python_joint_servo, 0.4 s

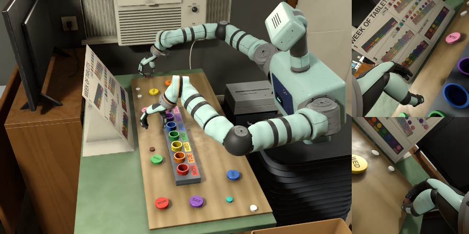R joints 68 90 -53 81 105 -60 28, 620 -486 35, -2 0 -100, 100 0 -2, 14, tips 13 27 104, 18 53 104, 3 54 105. L joints 98 37 -59 84 86 -95 81, 639 3 84, -1 0 -100, -97 25 1, 52, tips 12 -7 104, 18 -72 105, 3 -71 105. Torso joints 136. Base. Camera 734 1069 871, -13 -81 -57, -99 17 -1
right.servo_j([1.195, 1.570, -0.930, 1.409, 1.839, -1.044, 0.480])
right.gripper.move(0.014)
right.move_thumb(0.013, 0.027, 0.104)
right.move_index(0.018, 0.053, 0.104)
right.move_middle(0.003, 0.054, 0.105)
left.servo_j([1.715, 0.638, -1.038, 1.475, 1.507, -1.659, 1.421])
left.gripper.move(0.052)
left.move_thumb(0.012, -0.007, 0.104)
left.move_index(0.018, -0.072, 0.105)
left.move_middle(0.003, -0.071, 0.105)
torso.move(0.136)
base.move(0.000, 0.000, 0.000)

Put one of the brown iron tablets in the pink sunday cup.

right.servo_j([1.330, 1.593, -0.945, 1.591, 1.816, -1.201, 0.718])
right.gripper.move(0.000)
right.move_thumb(0.014, 0.033, 0.102)
right.move_index(0.017, 0.049, 0.103)
right.move_middle(0.003, 0.052, 0.104)
left.servo_j([1.618, 0.705, -1.038, 1.466, 1.431, -1.587, 1.380])
left.move_middle(0.003, -0.072, 0.105)
torso.move(0.137)
